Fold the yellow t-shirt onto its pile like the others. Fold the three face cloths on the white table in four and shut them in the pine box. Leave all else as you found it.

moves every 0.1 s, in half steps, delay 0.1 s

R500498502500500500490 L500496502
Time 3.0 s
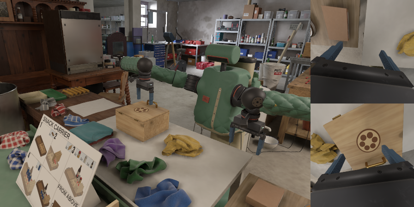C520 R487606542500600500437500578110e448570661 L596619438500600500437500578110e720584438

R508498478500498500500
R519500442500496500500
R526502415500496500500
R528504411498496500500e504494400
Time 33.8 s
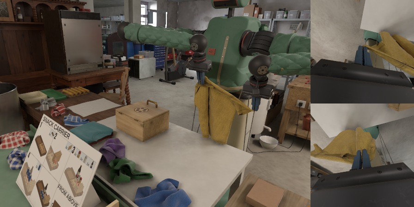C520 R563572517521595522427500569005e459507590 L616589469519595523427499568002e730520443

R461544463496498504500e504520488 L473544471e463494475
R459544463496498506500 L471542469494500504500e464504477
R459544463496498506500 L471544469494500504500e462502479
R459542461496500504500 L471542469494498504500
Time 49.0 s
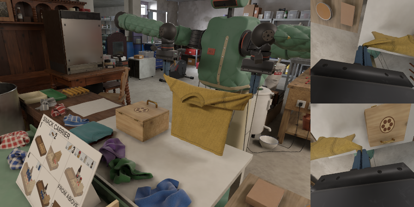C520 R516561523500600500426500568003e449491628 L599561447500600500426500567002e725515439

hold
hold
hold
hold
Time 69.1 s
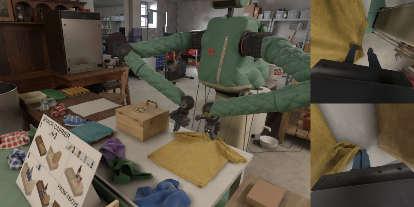C520 R535653536477595521430469564003e459540591 L591651518528591531561458567034e654543422

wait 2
L496458494498498502500
L490424484494494504500e522452494
L482424476490488506500
L473444471488482506500
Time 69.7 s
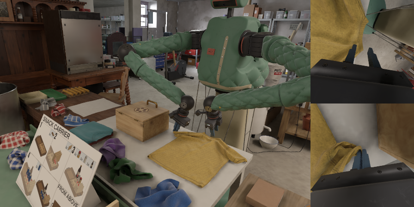C520 R535653536477595521430469564003e459540591 L589641516525592529560461570034e657538421

L465460463488474506500
L461474459486470506500
L457478455486468508500
L457478457486468508500e510484500
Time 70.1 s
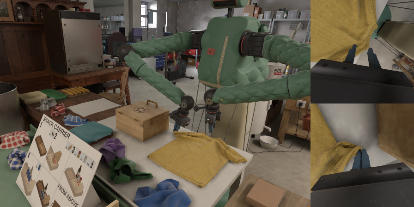C520 R535653536477595521430469564003e459540591 L581633506515596524546472584034e663532421

L459478459484470506500e500482498
L457478457484470506500e498484498
L451484459486468506500
L443490465490466504500
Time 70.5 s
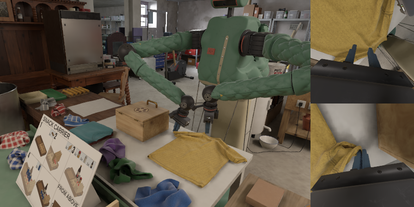C520 R535653536477595521430469564003e459540591 L572629496505599516526483595034e665528421

L433494471492466502500
L427498475492466500500e438502499
L423502476494464498500e434502499
L424500478494466498500e434504501
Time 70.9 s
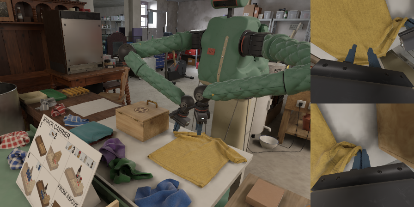C520 R535653536477595521430469564003e459540591 L557629489501599511500489599034e657528420

L426500477494466500500e438506503
L426500477494466500500
L428500477494466498500
L425500475492466498500
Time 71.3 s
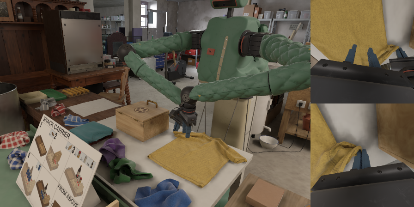C520 R535653536477595521430469564003e459540591 L540630484500600507474493596034e644529421

L427502475492466500500e432508511
L423500476494464500500e434506511
L424500478494464500500e434510513
L426504479494466500500e434512515
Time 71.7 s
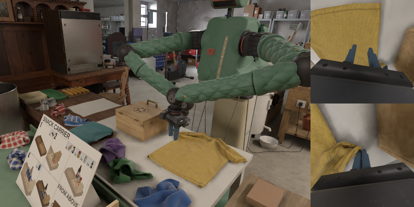C520 R535653536477595521430469564003e459540591 L523630478500600502449498586034e630530423

L424516484496472500500
L420530488498476500500
L418536492498478500500
L422532494498480502500
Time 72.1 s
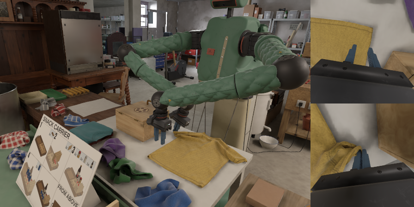C520 R535653536477595521430469564003e459540590 L506636474501600500432500573034e616533426

L454520497500488502500e450522521
L486504500
hold
hold
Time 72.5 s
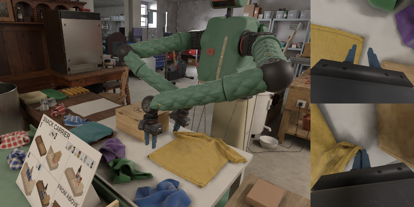C520 R535653536477595521430469564003e459540590 L497640473500600500426500568034e607537430

hold
L500526500498500500494
L500552498
L500556498500500500500
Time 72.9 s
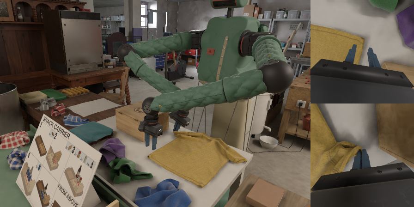C520 R535653536477595521430469565003e459540590 L498644472500600500426500568034e607538430

L500544498
L502534500e486526510
L502526502e484520510
L500512504
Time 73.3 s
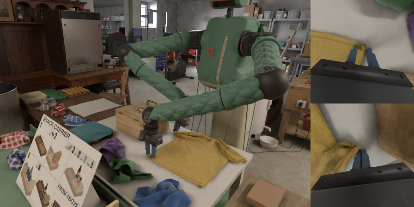C520 R535653536477595521430469564003e459540590 L498653471500600500426500568028e606544432

hold
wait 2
L502502502500500500497
hold
hold
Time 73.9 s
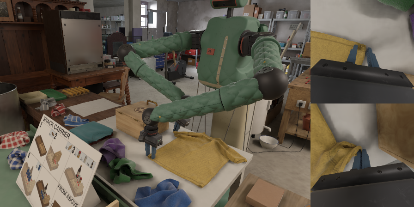C520 R535653536477595521430469564003e459540590 L498654472500600500426500568028e605545432

L500500504500500500497
hold
L500500504500500500497
L502500502
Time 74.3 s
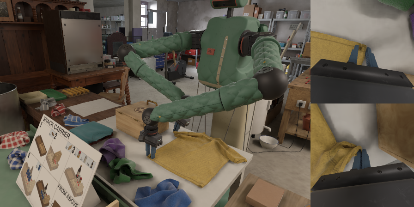C520 R535653536477595521430469564003e459540590 L498654472500600500427500568023e605545432

L502500502500500500497
hold
L500500504502500500497
hold
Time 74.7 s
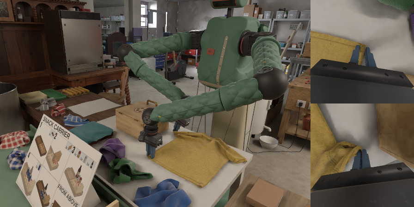C520 R535653536477595521430469564003e459540590 L498654472500600499426501568017e605545432

L500500502500500502497
hold
L502502502500500500497
hold
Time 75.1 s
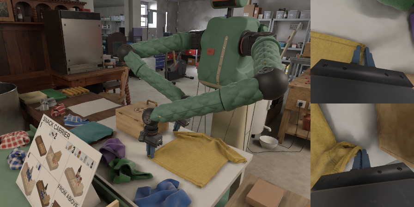C520 R535653536477595521430469564003e459540590 L498654472500600500427500568012e605545432

L502500504500500500497
hold
L500502502500500500497
hold
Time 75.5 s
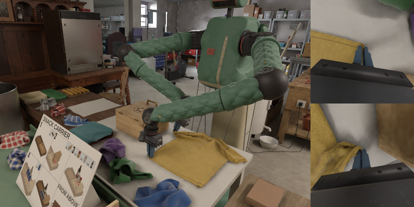C520 R535653536477595521430469564003e459540590 L498654472500600500427500568006e605545432

hold
hold
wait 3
R506474508500506500500 L502490502
R514450512500514500500 L502480502
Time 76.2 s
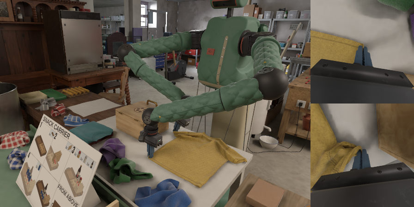C520 R535652536477595521430469565003e459540590 L498654472500600500427500568003e605545432

R520442510498520498500 L504474502502500502500
R524444506496524498500 L506472500
R526448499496528496500 L508474496504500504500
R530448493494532494500 L508476494504500506500
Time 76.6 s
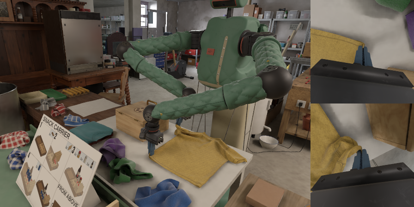C520 R539640537482596522441471576003e457536593 L498650471499600501427498568003e608543431

R532448491492534494500 L510478494506500506500e516496494
R532450491490534496500 L510478496506500506500
R534460485490534496500 L510480492506500506500
R538472479490534496500 L514486490506500508500
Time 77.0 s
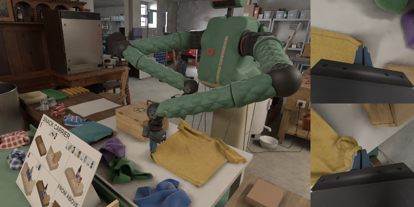C520 R546630535491598519462479590003e456535595 L501645469494600506427492568003e614541428

R539478473490534496500 L516488490506500508500
R539482471490534498500e512516482 L516490490506500508500
R539482469490536498500e514512478 L516490488506500506500
R539484469490534498500 L514490490506500506500
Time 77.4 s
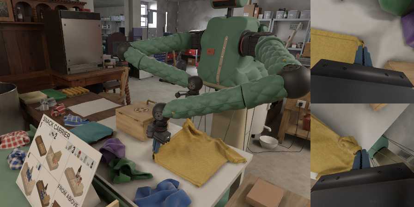C520 R554625528497599514486486598003e458537592 L504643466488599511427484567003e622541426

R539490469490534498500 L514490490506500508500
R539502469492534500500 L514494490508500510500
R539514467492534500500 L514500490508500510500
R539522465492532502500 L516506490508500510500
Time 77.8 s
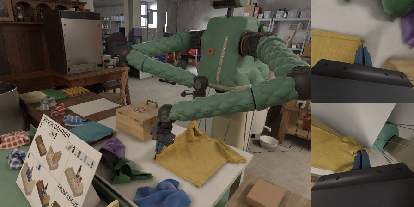C520 R563625521500600508512492599003e461541586 L507642463482597516429476566003e630542424

R535524467492532502500 L514506490508500510500
R537526467492532502500 L514504490510500510500
R537526467492532502500 L514504492510500510500
R537528469494532502500 L514506490508500510500
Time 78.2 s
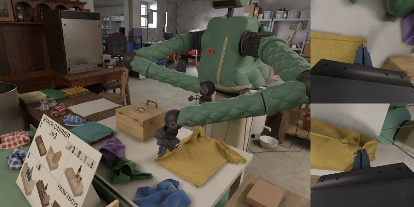C520 R571631513500600503536498593003e467549579 L510644460475594523431466564003e638545423

R529534473496528500500 L510510494506500508500
R524542478498524500500 L510514494506500508500
R522546480498524500500 L508514496506500508500e510516502
R522546480498522500500 L508514496506498506500
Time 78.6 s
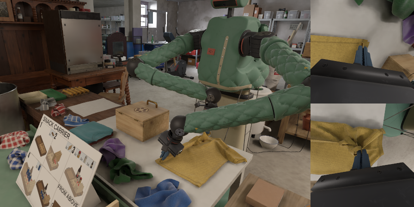C520 R578639506500600501555499584003e474559574 L512647458470591528433459562003e644548423

R522548480498522500500 L508516496506500506500
R520542480498522500500 L508514496506500506500
R512524490500514500500
R504504498 L502500502500500502500
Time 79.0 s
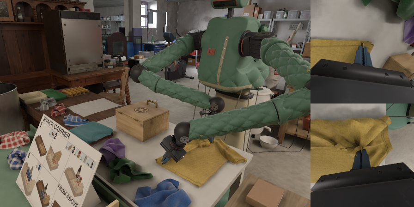C520 R582650502500600500567500574003e480568571 L514651457466588532435453560003e647551424

hold
R500498504
hold
hold
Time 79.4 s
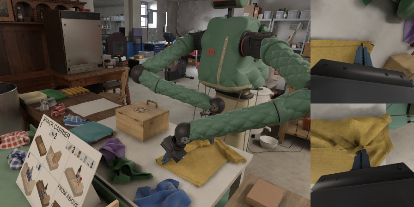C520 R582650502500600500568500573003e480569570 L514651457465588532435453560003e648551424

hold
L502500502500500500527
L502502500
L502500502
hold
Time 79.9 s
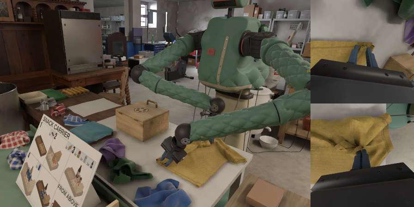C520 R582650501500600501568500573003e480569570 L514651456465588532435453560029e648552424

hold
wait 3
L516464490494500494505
L534432477490500488500
L558432477488500486500e530450489
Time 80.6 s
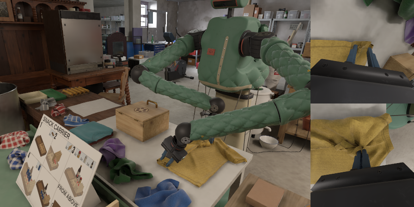C520 R582650501500600501568500573003e480569570 L515649455467589530434455561032e649550423

L582454484486500484500
L590464488486500484500
L594466488486500484500
L592466488486500484500
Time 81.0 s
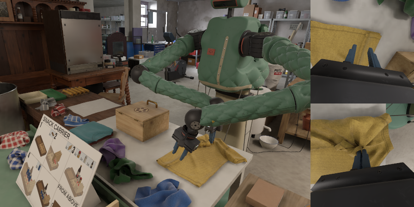C520 R582650502500600500568500573003e480569570 L531638451476595521430469564034e661539421

L594468490486500482500
L592474498488500484500e554474503
L592478506490500488500e554480507
L592486516494500490500e558492511
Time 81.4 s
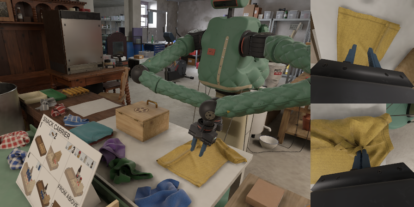C520 R582650501500600501568500573003e480569571 L552632449487599511427483567034e675533422

L593496526496500492500e564498513
L595498532496500494500e568494515
L593496532494502494500
R500496502 L593496532496500494500
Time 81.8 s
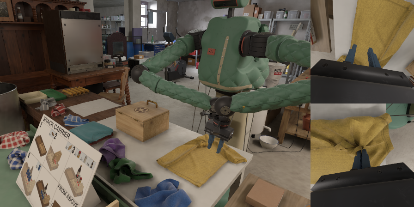C520 R582650502500600501568500573003e480569571 L572631453492599507427490567034e691531425

L591498532496500494500
L593500532496500494500
L591498532496500494500
L593498532496500494500
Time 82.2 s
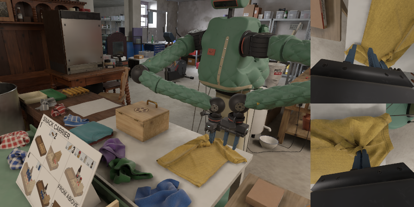C520 R582650501500600500568500573003e480569571 L592631459496600503427495568034e708530431

L585498528496500494500
L552498519
L516496508
L500498502
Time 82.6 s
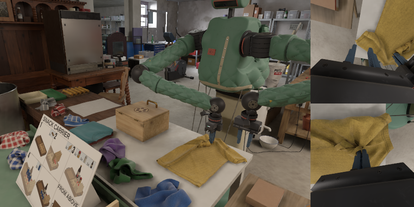C520 R582650502500600500568500573003e480569571 L609631465499600500426500568034e722529438

L498498502
hold
hold
R498490508498484500500
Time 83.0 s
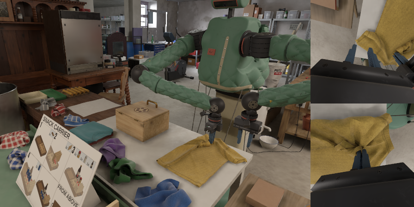C520 R582650501500600501568500573003e480569571 L609631465500600500426500568034e722529438

R492484512498468500500e492468494
R490480514500464500500
R490480514500462500500
R490482514500462500500
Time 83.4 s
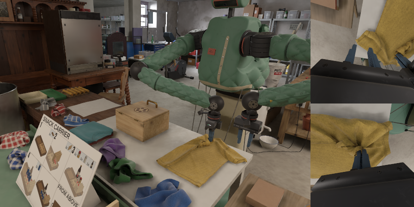C520 R581647503500600500553500585003e478563570 L609631465500600500426500568034e722528438

R490480512500462500500
R492482514500462500500
R492482514500462500500
R492484514502464500500
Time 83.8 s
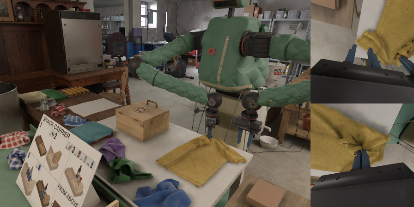C520 R579644506500600500526500597003e475557570 L609631465500600500426500568034e722528438

R490484514500464500500
R492484514500464500500
R492486514500462500500
R492486512500462500500
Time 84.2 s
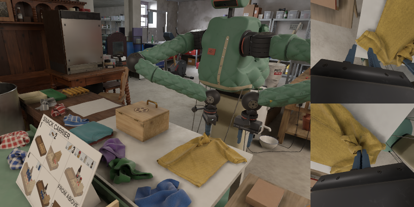C520 R577641508500600500498500600003e473551571 L609631465500600500426500568034e722528438

R492486514500462500500
R490486514500462500500
R490486514500464500500
R492486514500462500500
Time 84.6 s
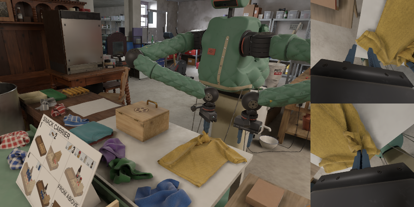C520 R575638511500600500470500595003e471545571 L609631465500600500426500568034e722528438

R492486514500462500500
R492484514500462500500
R492486514500464500500
R490486514500464500500
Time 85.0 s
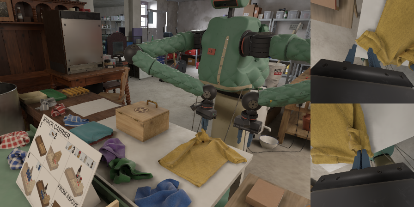C520 R573636513500600500443500582003e470539572 L609631465500600500426500568034e722528438

R490486514502464500500
R492486514502462500500
R492486514500462500500
R492488512500462500500e496472500
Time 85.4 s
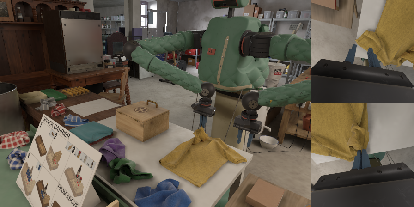C520 R571633516500600500423500563003e468533573 L609631465500600500426500568034e722528438

R492492512500462500500
R492492512500462500500
R494494512500464500500
R494492512500464500500
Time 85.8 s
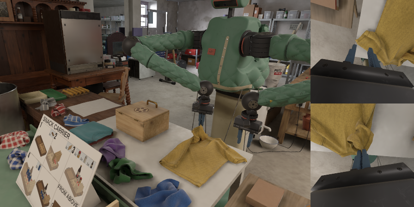C520 R569632518500600500408500538003e467527574 L609631465500600500426500568034e722528438

R492492512500462500500
R492494512500462500500
R494494512500462500500
R494492512500462500500
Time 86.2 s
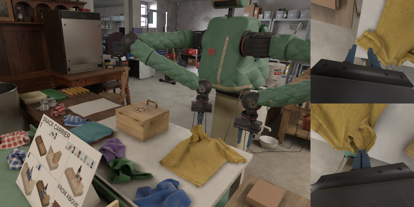C520 R567631520500600500401500511003e467523574 L609631465500600500426500568034e722528438

R492492512500462500500
R492494512500464500500e502478498
R494494512500464500500
R494494512500462500500
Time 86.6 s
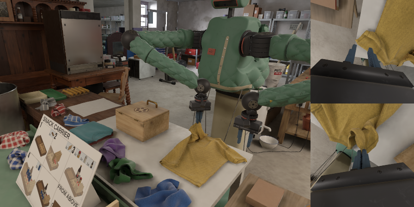C520 R566630522500600500402500482003e466518575 L609631465500600500426500568034e722528438

R494494512500462500500
R492492512500462500500
R492492512500466500500
R496496508500480500500
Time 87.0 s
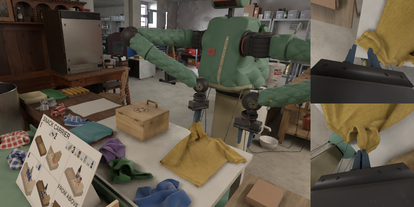C520 R564629524500600500411500455003e466514575 L609631465500600500426500568034e722528438

hold
R502498504500498500500
hold
hold
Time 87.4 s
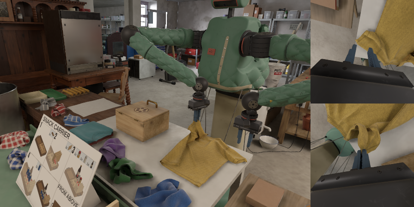C520 R564629525500600500416500446003e466513576 L609631465500600500426500568034e722528438

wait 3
R486498516
R471498529
R465496535
R465498535
